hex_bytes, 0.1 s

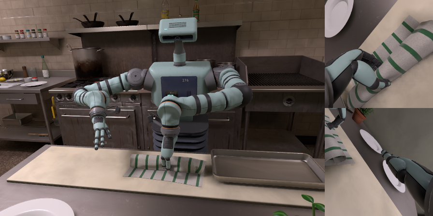R -239 383 710, 5 97 -25, 17 -26 -95, 25, tips 47 87 62, 23 120 81, 4 129 86. L 5 432 670, 8 89 46, 15 -47 87, 33, tips 12 -14 105, 18 -60 106, 4 -60 105. Base. Camera 477, -1 32 95, 100 4 0

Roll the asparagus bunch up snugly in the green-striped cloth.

800800800800800800B148008008008008008008008008007FB834823800800800C5A800800800800800800800800800800800800
